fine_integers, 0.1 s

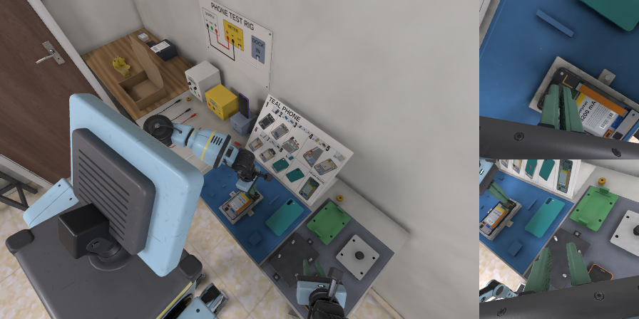R 370 -370 208, 58 40 -71, 57 -82 0, 22. L 507 -45 50, 3 -17 -98, -99 -15 0, 4. Base. Camera 191 -296 945, 38 37 -85, 64 -77 -5
36976,-37008,20825,-25852,-8109,-10716,2247,50655,-4472,5017,22869,-19739,2014,446,0,0,0

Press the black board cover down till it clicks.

36981,-37007,20821,-25857,-8107,-10713,2247,50670,-4515,5105,23883,-17698,3002,723,-15,-10,-2
